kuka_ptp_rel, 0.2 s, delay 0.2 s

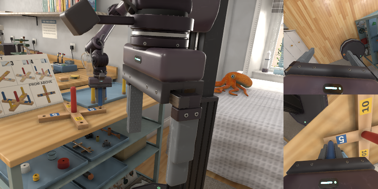R joints 19 72 -69 113 -48 -34 25, 258 -299 68, 0 0 -100, 100 -3 0, 22. L joints -14 107 -10 99 -63 12 103, 375 520 284, 0 1 -100, 0 -100 -1, 110. Torso joints 860. Base. Camera 487 731 419, -39 -87 -29, -92 39 6

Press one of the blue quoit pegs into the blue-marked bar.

R: PTP_REL {A1 -0.13, A2 -0.37, A3 -0.13, A4 -0.52, A5 0.38, A6 -0.06, A7 -0.37}
R: GRIP(0.4)
